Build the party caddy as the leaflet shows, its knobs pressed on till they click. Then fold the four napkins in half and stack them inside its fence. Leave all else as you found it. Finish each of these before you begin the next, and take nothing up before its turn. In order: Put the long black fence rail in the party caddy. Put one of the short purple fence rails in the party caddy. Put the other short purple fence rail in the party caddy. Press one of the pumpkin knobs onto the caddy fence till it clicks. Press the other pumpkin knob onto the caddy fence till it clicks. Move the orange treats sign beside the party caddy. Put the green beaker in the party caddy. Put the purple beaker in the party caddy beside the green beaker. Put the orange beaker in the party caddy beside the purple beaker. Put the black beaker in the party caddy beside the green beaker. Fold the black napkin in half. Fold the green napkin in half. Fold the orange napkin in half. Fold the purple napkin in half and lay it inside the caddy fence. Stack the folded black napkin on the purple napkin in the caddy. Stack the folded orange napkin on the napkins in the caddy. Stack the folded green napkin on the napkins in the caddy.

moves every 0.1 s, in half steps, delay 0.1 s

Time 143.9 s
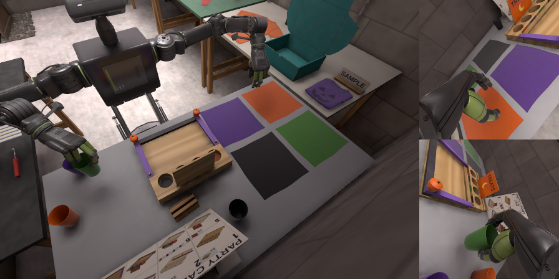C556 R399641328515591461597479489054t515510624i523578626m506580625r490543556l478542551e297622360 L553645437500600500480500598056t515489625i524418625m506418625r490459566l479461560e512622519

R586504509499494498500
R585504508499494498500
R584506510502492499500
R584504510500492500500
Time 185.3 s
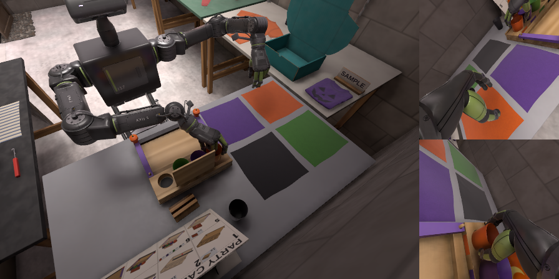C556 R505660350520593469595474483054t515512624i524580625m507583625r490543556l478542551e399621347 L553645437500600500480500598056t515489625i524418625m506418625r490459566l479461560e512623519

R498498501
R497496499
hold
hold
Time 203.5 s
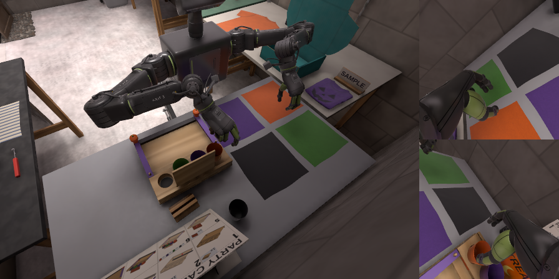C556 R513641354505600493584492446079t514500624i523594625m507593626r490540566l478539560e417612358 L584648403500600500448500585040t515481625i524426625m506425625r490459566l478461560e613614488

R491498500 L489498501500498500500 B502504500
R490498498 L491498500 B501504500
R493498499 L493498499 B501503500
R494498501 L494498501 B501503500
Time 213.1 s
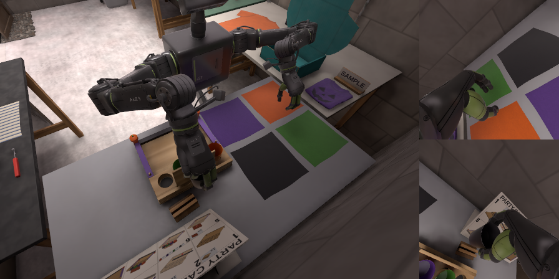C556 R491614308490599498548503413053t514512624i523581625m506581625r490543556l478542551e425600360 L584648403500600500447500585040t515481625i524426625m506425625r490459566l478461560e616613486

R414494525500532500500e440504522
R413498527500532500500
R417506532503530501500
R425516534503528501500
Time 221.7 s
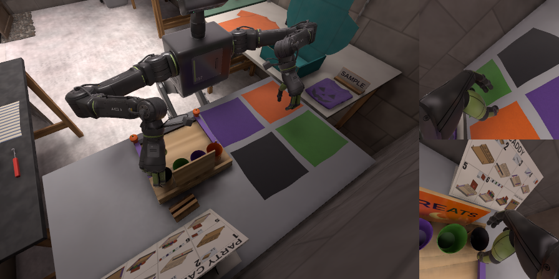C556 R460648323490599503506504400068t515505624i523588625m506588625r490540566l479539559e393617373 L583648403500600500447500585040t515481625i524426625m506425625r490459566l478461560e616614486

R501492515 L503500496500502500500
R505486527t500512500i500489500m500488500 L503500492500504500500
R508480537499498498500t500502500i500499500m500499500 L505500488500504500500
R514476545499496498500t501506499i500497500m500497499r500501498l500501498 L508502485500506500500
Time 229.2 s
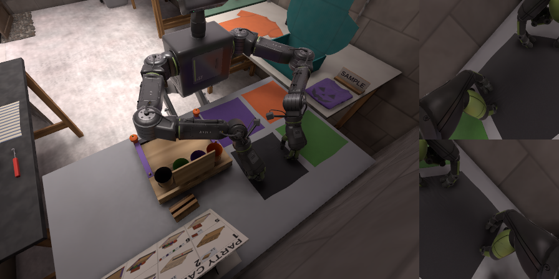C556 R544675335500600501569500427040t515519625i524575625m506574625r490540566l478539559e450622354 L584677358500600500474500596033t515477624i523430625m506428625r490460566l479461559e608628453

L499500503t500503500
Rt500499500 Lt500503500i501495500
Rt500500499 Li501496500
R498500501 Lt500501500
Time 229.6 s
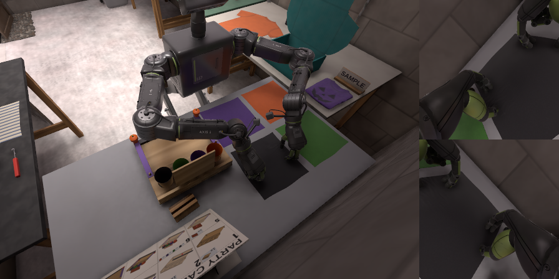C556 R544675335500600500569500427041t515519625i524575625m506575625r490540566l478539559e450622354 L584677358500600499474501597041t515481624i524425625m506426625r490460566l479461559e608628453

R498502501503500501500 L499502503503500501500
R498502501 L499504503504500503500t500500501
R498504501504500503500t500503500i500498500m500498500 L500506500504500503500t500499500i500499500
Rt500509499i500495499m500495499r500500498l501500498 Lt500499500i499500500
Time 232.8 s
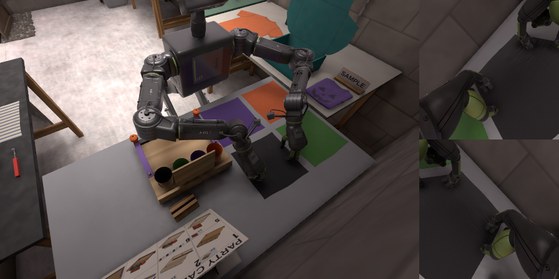C556 R544675335500600502569501427045t515517625i524578626m506577625r490540565l479539559e450622354 L584677358498600501474499597048t515484624i524420625m506422625r490460566l479461560e608627453

R498490501i500504500 L498492501502500499500
R498490501501500502500i500499500m500501500 L498490501
R498492501i500497500 L498490501
R501494502i500498500
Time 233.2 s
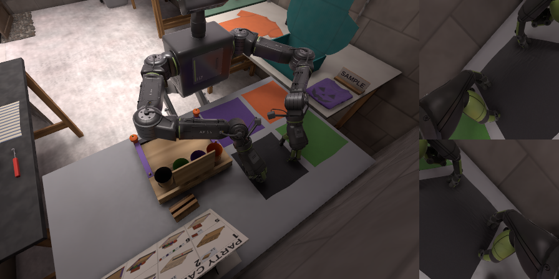C556 R544674335499600502569502427061t515510625i524586625m506586625r490541566l479539559e450622354 L584675358499600501474498596060t515491624i524416625m506416625r490460566l479461560e607627452

R499496503m500499500 L499496503
hold
R498496501
hold
hold
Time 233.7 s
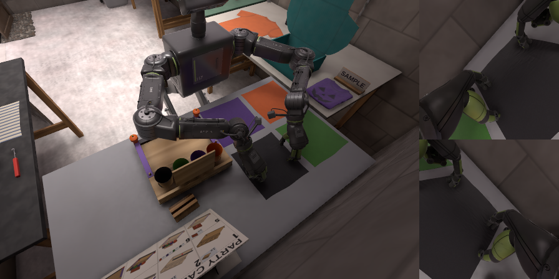C556 R544673335499600502569502427060t515509625i524584625m506585625r490541566l479539559e451621354 L584675358499600502474498597060t515491624i524416625m506416625r490460566l479461560e607626452

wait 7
R496498502
hold
R498498501
hold
hold
R501502502 L498502501
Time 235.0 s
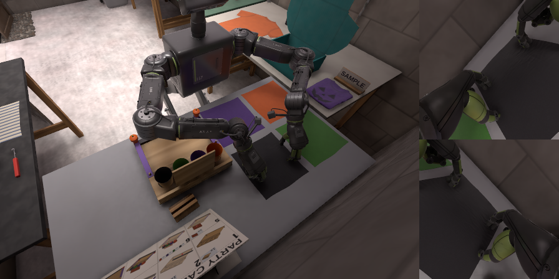C556 R544673335499600502569502427060t515509625i524584625m506585625r490541566l479539559e450621354 L584675358499600502474498596060t515491624i524416625m506416625r490460566l479461560e607626452

R503508501 L496508502
R504512500 L497512504
R504514500 L499512503
R503512501 L499512503
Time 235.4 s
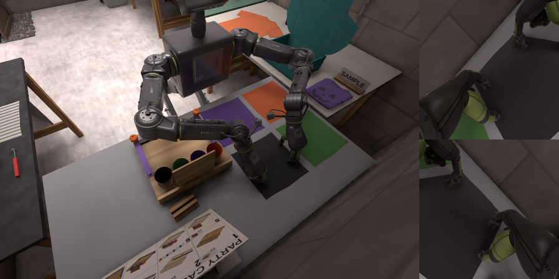C556 R545675334499600502569502427059t515509625i524584625m506584625r490541566l479539559e451622354 L584677358499600502474498597060t515491624i524416625m506416625r490460566l479461560e607627452

R499512503 L499512503
R499512503 L499512503
Lm500500501
Rm501502501 L499512503
R499512503i500502500m501503501 L499512503504500500500
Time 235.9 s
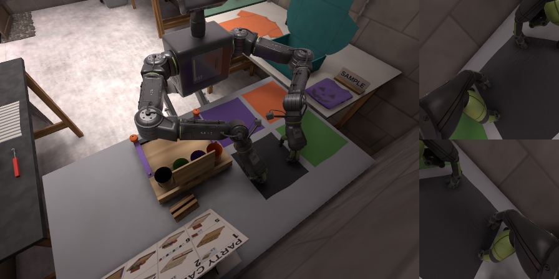C556 R545675334500600501568501427059t515509625i524583625m506583625r490541566l479539559e451623354 L584677358499600500474500597060t515491624i524416625m506416625r490460566l479461560e608628453

Rt501500500
Lt500499500
Rm501504501 Li500500501m500499502
R499510503
hold
Ri500502501m501504502
hold
Rm501505502 Li500499500
Rt500502500i500501500m501502501 Lt500498500i500501500m500500501
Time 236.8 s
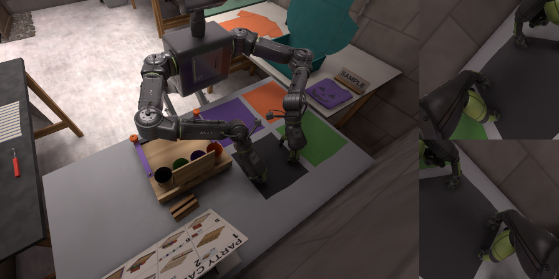C556 R545675334500600501568500427059t515509625i524584626m506583625r490541566l479539559e451623354 L584677358500600500474500596059t515491624i524416626m506416625r490460566l479461560e607628453

R501512502501498502500t500504500i500500499m500499500 L499514503503500501500t500496500i500500499m500502500
R501510502t500501500i500501499 Lt500498500m500501500
R499510503501500502500t500503500i500500499m500499500 L500512504503500501500t500497500m500502500
Rt500508500i500497500m500496500r500500499l500500499 Lt500492500i500503500m500504500r500500498l500499498
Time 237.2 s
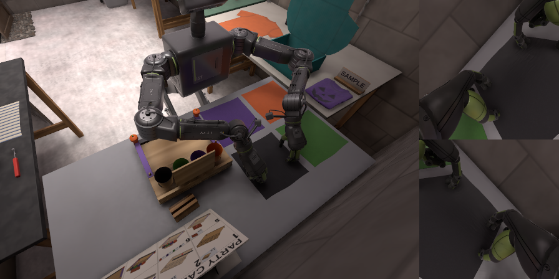C556 R545675334500600500569500427058t515510625i524584625m506582625r490541566l479539559e451623354 L584677358500600499474500596057t515489624i524416625m506417625r490460566l479461560e608628453

Rt500512499i500495500m500495499r500500497l501500497 Lt500489499i500505500m500506499r500500497l501500497
Lt500489499l501500497
R499508503t501512499i500497500m500494500r500500497l501501497 L499510503t500489499i500503500m500507499r500500497l501500497
Rt501511499i500495500m500496500r500500497l501500497 Lt500490499i500505500m500504500r500500497
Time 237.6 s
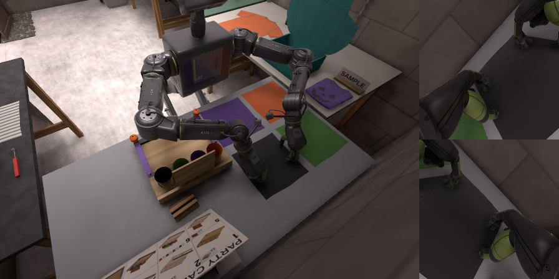C556 R545675334500600501569500427049t515515624i524581625m506578624r490541563l479539557e452623354 L583677358500600500474500596048t515484624i524419625m506422624r490460563l479461557e608628453

Rt501509499i500494500m500496500l500500498 Lt501492499i499506500m500504500r500500497l500500498
R499510503t501508499i500493500m500496500r500500497l500500498 Lt501492499i500506500m500504500r500500497l500500498
Rt500505500l500500498 L500510504t500495500i500506500l500500498
Rt500501500r499501497l500501498 Lt500499501r500499497l500499498
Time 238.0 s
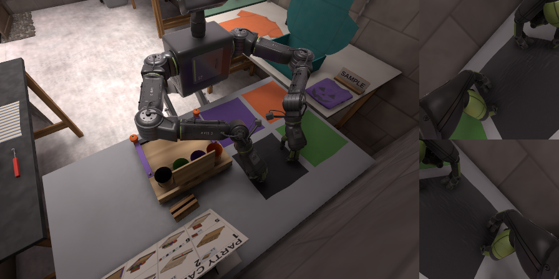C556 R546675334501600500568500427038t516523623i524579625m506573624r491540560l479539554e451623354 L584677357500600499474501596036t516475623i524421625m506426624r491460560l479461554e608628453

Ri500495500r499501499l500501499 Lt499510501i500502500m500496501r500500503l500500503
Rt500499500l500501500 Li500503500
R500498500500500500500r500500502l500500502 L500498500500500500500t499512501
Rr500500502 Lt499510501i500504501r500500502l500500502
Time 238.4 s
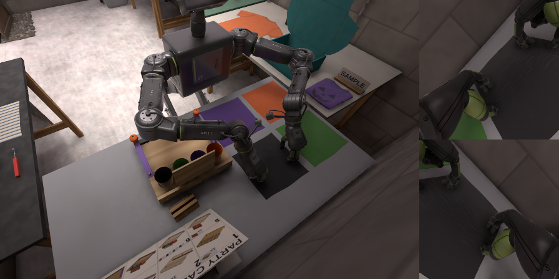C556 R546675334501600500568500427037t516523624i524579625m506572624r490541558l479540553e451623354 L584677357500600499474501596041t515479624i524421625m506424625r491460562l479461556e608628453

Rr500500502 Lt500508501m500498501r500500502l500500502
R497498504t500501500i500498500l501500501 Lt500507500i499500500m500499500
Rr500500501 Lt500505500i500500499r500500502l500500502
Rr500500501l500500501 Li500499499
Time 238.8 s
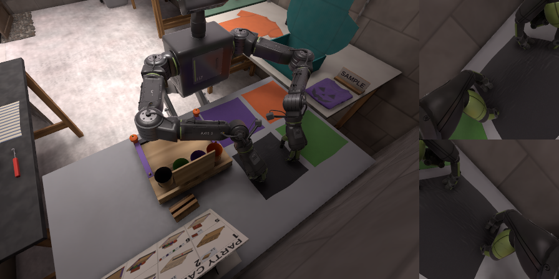C556 R546675334501600500568500427036t516523624i524575625m506572624r490541560l479540555e451623354 L584677357500600499473501596048t515486624i524424626m506422625r491460564l479461558e608628453

Rr500500501l500500501 Lt500502500i500499500r499500502
R499500503t499499501i500499500r500500502l500500502 L499500503
R499502503 L499504503t500501500
R499506503
Rt500499500i500499500m501499501r500499501 L499506503t500500501
R498508501t500492500i500503500m501505501r500499503l500499503 L498508501
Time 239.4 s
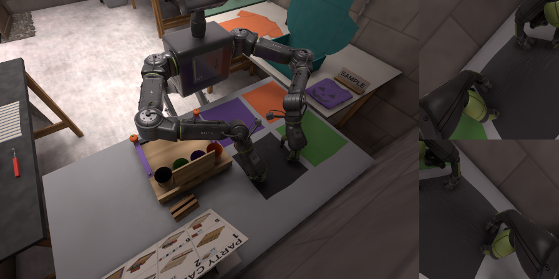C556 R546675334501600500568499427034t515524624i524574625m506572624r490541563l478540557e451623354 L584677357500600499474501596048t515486624i524422625m506422625r490460566l478461559e608628453

Rt500490500 Lt500500501
R498510501t500489500i500504500m500506500l500500502 L499510503
Rt500489500m500505500l501500500 Lt501499500
Rt500489501i500503500 L501510502
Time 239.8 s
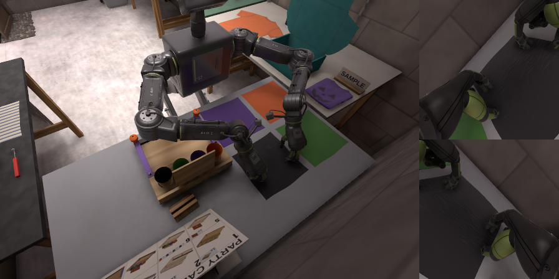C556 R546675334501600500568499427039t515521623i524575625m507575625r490540566l478539560e451623354 L584677357499600499474501596048t514485625i524423625m506422625r490460566l478461559e608628453

Rt500490501i500504500m500504501
Rt500490501 Lt501499500
Ri500501500
Rt500498501m500501500 Lt501498500i500501500
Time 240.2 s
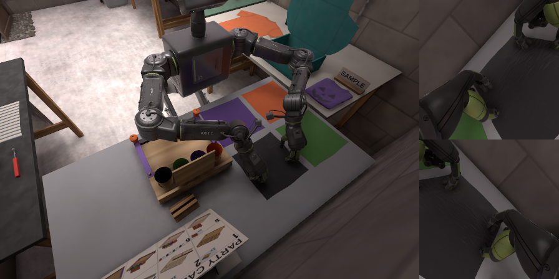C556 R546675334501600500568499427046t515517624i524579625m506578625r490540566l479539559e452624354 L584677357499600499474500596048t515485625i524423625m506422625r490460566l478461559e608628453

Rt500505500i500497500m500498500r500500499l500500499 Lt501493499i500503500m500502500r500499499l501500499
Rt501509500i500495500m500496500r500500497l500500497 Lt501489498i500505499m500504499r500500497l501500497
Rt501509499i500495500m500495499 Lm500505499
Rt501509499i500496500m500495499r500500497 Lt501490499i499506499r500500497
Rt501510499i500497500m500496500r500500497l501501498 Lt501492500i499506500m500503500r500500497l501500498
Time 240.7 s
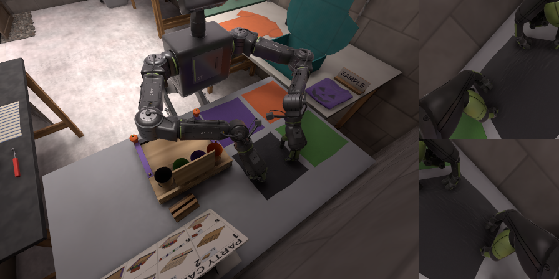C556 R546675334501600500568500427040t515520624i524574625m506575625r490540563l479539557e451623354 L584677357499600499474501596040t515480623i524424625m506426624r490460564l479461557e608629453

Ri500496500m500497500l501501498 Ll501499498
Rt501510499r500500497l501501498 Lt501492499i500505500m500503500r500500497l501499498
Rt501510498i500495499m500497499l500500498 Lt501491499i500505499m500503500r500499497l500500498
Rt501510498m500497500r500501497l500500498 Li500506499m500503500l500500498
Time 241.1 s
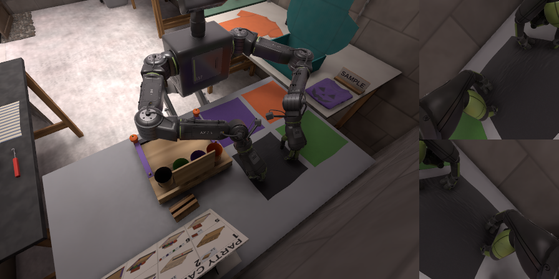C556 R545675334501600500568500427035t515522624i524573625m506571624r490540560l479540555e451623354 L583677358499600499474501596035t515478624i523427625m506429624r490460561l479460555e608629453

Rt501510498l500500498 Lt500494499i500506499m500503500r500499497l500500498
Ri499498500l500501498 Lt501494499i500504500l500499498
Rt501510499m500499500r500501499 Lt501494499i500503500m500502500r500499498
Ri500498500 Lm500502500r500499499l500499499
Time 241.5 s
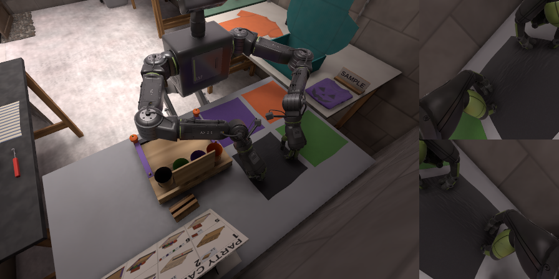C556 R545675335501600501568500427029t515524624i523569624m506568624r490541557l479540552e451623354 L583677358499600499474501596024t515472623i523433624m506433624r490459557l479460552e608629453

Rm500499500r499501499l500501499 Lr500498499l500499499
Rt501512498i500498500m500498500r499501499 Lt500497500i500502500l500499500
Rt501515497i500496499m500496499 Lt501492499i500504500m500503500
Rt501516496r500501499 Lt501491498i500505499m500503499
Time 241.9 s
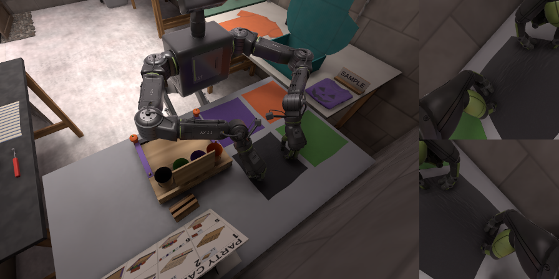C556 R545675335500600501568500427027t515525624i523566625m506566624r490542556l478542551e451623354 L584677358500600499474501596021t515470623i523435625m506435624r490457556l478458551e608629453

Rt501515496i500496499m500497499 Lt501492498
Rt500498501i500503502m500503502r500498510l501497509 Lt500499500i500504500m500501500
Rt500494502m500504502 Lt499511503i500496501m500495502r500502507l501502506
Rt500491503i501506502 Li500494502
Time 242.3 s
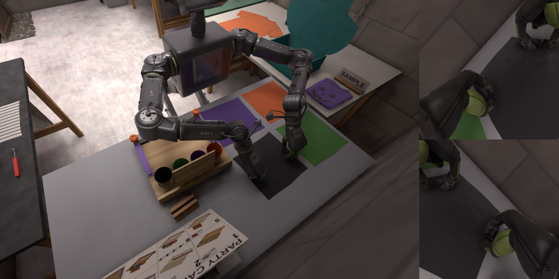C556 R546676334501600501569500427015t515533623i523562624m506564624r490541561l479540555e451624354 L584677357500600498474502596011t516464622i524437624m506437624r490457556l478458552e608629453

Rt500490502i501507501m500504501r500500502l500500502 Li500493501
R498498501500500500500t500490502i501507501r500500501 L500498500500500500500t499509502
Rt500489502i501506501m500503501 Lt499510502i500493501r500500502l500500502
Rt500490502i500503501m500501501 Lt499510502i500495501
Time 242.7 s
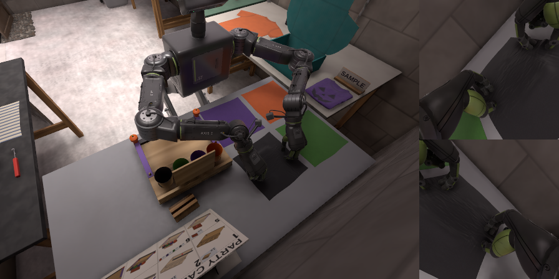C556 R546675334501600500568500427026t515527624i524569625m506568625r490540566l479539559e451623354 L584677357499600498474502596022t516470624i524432625m506433625r490459563l479460557e608629453

Ri500499500 Lt499509501i500501500r500500502
Ri500497500m500499500 Li500503500r500500502l500501501
R499502503 Lt499508500
Rt500496500 Lt499506501
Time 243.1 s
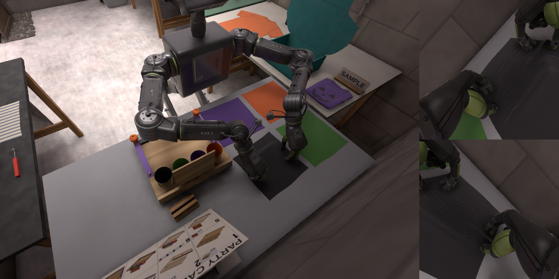C556 R546675334501600500569499427029t515524625i524568626m506568626r490540566l479539559e451623354 L584677357499600498474502596027t515474624i523432626m506432625r490459566l478461559e608629453

Rt500507500i500493500m500494500 Lt500497500i500506499m500505500
Rt500508499 Lt500491500
Rt500508499i499493499m500494499 Lt500495500i500506500m500505500
Rt500505498i499497499m500499499 Lt500494500i500504500m500505500
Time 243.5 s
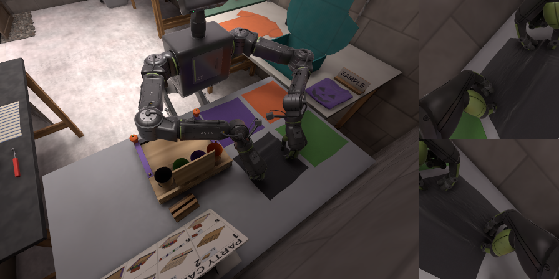C556 R546675334501600500569500427021t515526625i524562626m506563626r490540566l479539559e451623354 L584677357499600498474501596021t515473625i523437625m506437625r490459566l478461560e608628453

Rt501510498i499496499m500497499r500500499l500500499 L500502500t500497499i500499500m500501500
Rt500506499i500499500m500498500r501500500l501500500 Lt501490498i500502499m500504499r500500498l501500499
Rt501505499i500499500m500499500r500500499 Lt501484496i499505499m500506498r500500497l501500497
Rt501509498i500496499m500496499r500500497l500501498 Lt502483495i499507498m500506497
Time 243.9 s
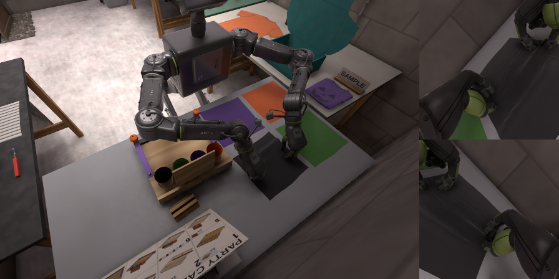C556 R546675334501600500569500427012t515531624i523558625m506560625r490540566l479539559e451623354 L584677357499600499474501596013t515469624i523439625m506441625r490459565l479461559e608628453

Rt500503500i500499500m500499500r499500500l499500500 Lm500504498r500500497l501500497
Rt501507498i500498499m500497499r500500499l500500499 Li500504499m500503499r500500497l501499497
Rt501511497i499496499m500496499r500500497l501500498 Lt499512504i501495502m500495503r500500503l500500503
Rt500499501i500503501m500501501r500500501l501500501 Lt499506503i500497501m500498502r500500503l499500503
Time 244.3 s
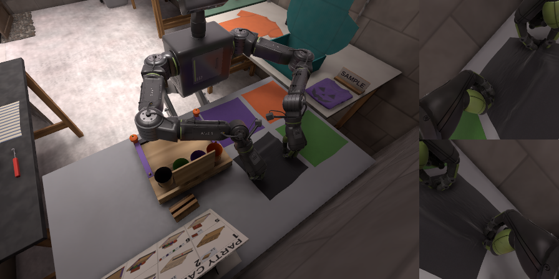C556 R546675334501600500569500427005t515536623i523556624m506557624r490540565l478539558e451623354 L584677357499600498474502596000t516456620i523444624m506446623r491460561l480461555e608629453

Rm500503501 Lt499508503i501496501m500495502r499500502l500501502
Rt499494502i501505501m500504501r500500502l500500502 Lt499504501i501497501r499500502l500500502
Rt500499500i501500500m500499500r500500501 Lt500501500m501500500r500500501l500500501
Rt500506498i500496499m500495499r500500499l500500499 Lt500495499i499502500m500503499r500500499l500499500
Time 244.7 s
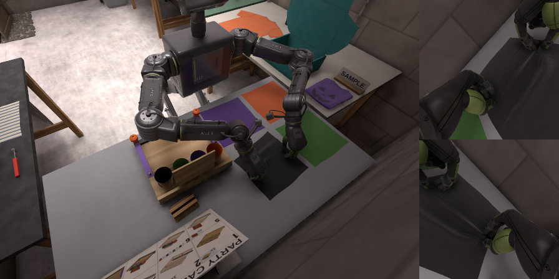C556 R546675334501600500569499427007t515537624i523559625m506559625r490540565l479539559e451623354 L584677357499600498474502596006t515463623i524441625m506442625r490460565l479461559e608629453

Rt501511496i499493498m499493497r500500497l500500497 Lt501489497i499505499m500506498r500500497l501500497
Rt501511496m499494498l501500497 Lt501489497l501499497
Rt501509497i499495498r500500497 Lt501492497i499505498m500504498r500500497
Rr500500497l501501498 Lt499505503i501502501m500501502r500500503l500500503
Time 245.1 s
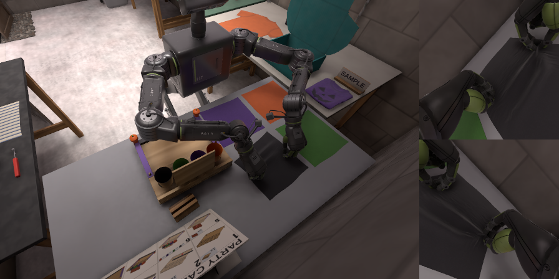C556 R546675334501600500569499427000t515541622i523556624m506555624r490540563l479539556e451623354 L584677357499600498474502596000t516455621i523444624m506446623r490460563l479461557e608629453

Rl500500498 Lt499505503
Rr500500497l500500498 Lt499503503i501502501m500502502
Ri499495499r500501497l500500498 Lt500498501i500505500m500504500
Rl500501498 L498498501t500496500i500505500m500505500
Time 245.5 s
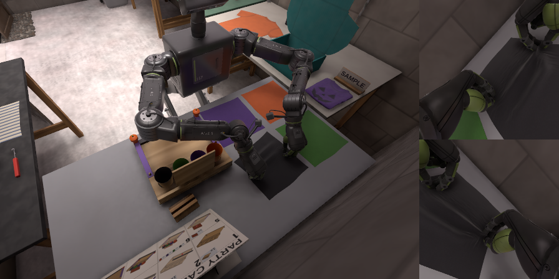C556 R546675334501600500569499427000t515541623i523555624m506555624r490540560l479539554e451623354 L584677357500600498474502596000t515459624i524446626m506447626r490460566l479461560e608629453

Rm500495498r500501498l500501498 Lt500495500i500506499m500506500
Rt501510497r500501498 Li499502499m500502499
Ri499495498l500501499 Lt500491497i498505498m499505497r500500499l500500499
Rr500501499l500501499 Lt501483494i497509497m499509495r500500497l500500497
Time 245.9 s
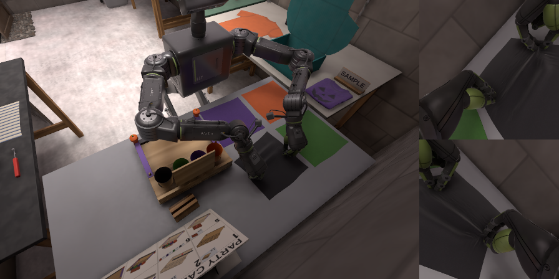C556 R546675334501600500569499427000t515541623i523555625m506555624r490541557l478541552e451623354 L584677357500600498474502596000t515458626i524450626m507449626r490460566l479461560e608628453

Rr499501499 Lt502481493i497510496m499510495l501500497
Rt501508497i499496499m500496498 Lt501484495i498508497m499508497
Rt500492502i501510502m501510502r500499502l500499501 Lt500503500i502491502m501490501l501500500
Rt500468504i501532503m501529503r500499506l501499503 Lt499532502i502466504m501466503r500500502l500500502
Rt500455501i501541501m500541501r500499506l501498507 Lt500546500i500454501m502456501
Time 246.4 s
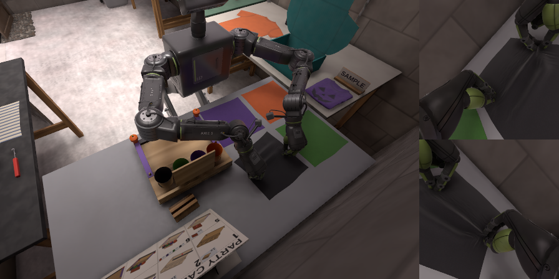C556 R546675334501600500569499427001t515540623i523555625m506556625r490542556l478541551e451623354 L584677357499600498474502596000t515457625i525449626m507450626r490460563l479461557e608628453

Rt500456498i500540498m500537499 Lt500550497i499461498m498457497r500500502
Rt500464494m499529495r500500502 Lt501539493i496471493m497467494l500500501
Rt500474494i499506499m500518496r500500502l500500502 L499502503t501527492i498490497m497485496r500500501
Rt500483494i500499500m500509497r500500502l500500502 Lt500516494i499498499m500499500
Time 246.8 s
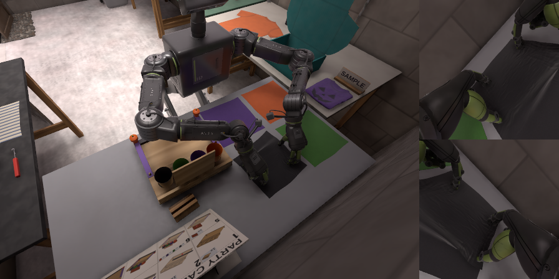C556 R546675334501600500568499427089t515496625i524601625m506600625r490541563l479539558e451623354 L584677357499600498474501596090t515506624i524403626m506400625r490460565l479461559e608628453

Rt500494498m500497502r500499503 Lt500496501i501503501m501505502
R498496501t500514504i500496501m500491503r500500501 Lt499488504m501505502
Rt500525507i500494502m500488503r500500498l501500497 L500494500t500487505
R500494500t500529506i499491502m500488502
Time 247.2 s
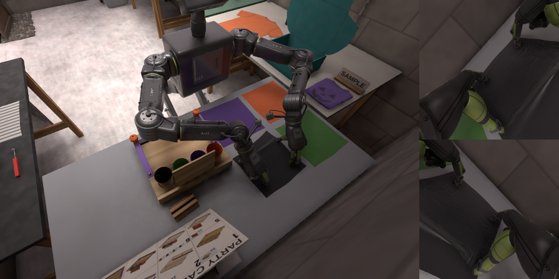C556 R546676334501600500569499427096t515483621i524599625m506605625r490540565l478539560e451624354 L584677357499600498474502596096t515513622i524400625m506399625r490460566l479461560e608629453

Ri500494501m500491501r500500497 L498494501t500497501
R499496503t500511501m500496500r500500497l501500497
R498496501t500487497i501508498m500505499r500500502l500500502 L498496501
R500494500t500481496i500508498r500500504l500500502 L498494501
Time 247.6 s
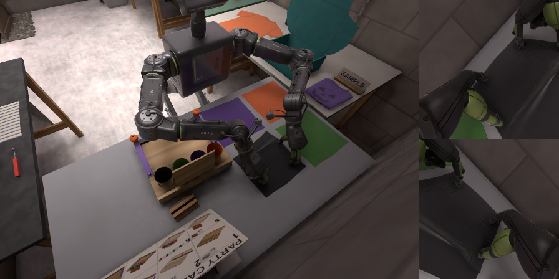C556 R546675334501600500569500427068t515509627i523591627m506593626r490540562l479539556e451623354 L584677357499600498474502596090t515506625i524400625m506400625r490460566l479461560e608628453

L499492503
R499492503t500495499l500500502 L499492503
R499492503t500501501 L501494502
R498492501t500503501 L500494500
